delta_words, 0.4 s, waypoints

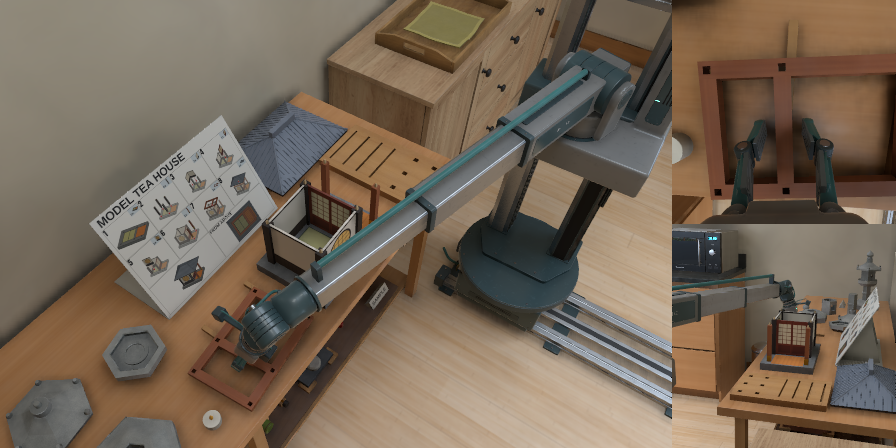R -209 1159 553, -31 93 17, 49 0 87, 46. Base. Camera 1182, 0 78 63, 100 0 0

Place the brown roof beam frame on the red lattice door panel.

R down 1 close 40 B500500500
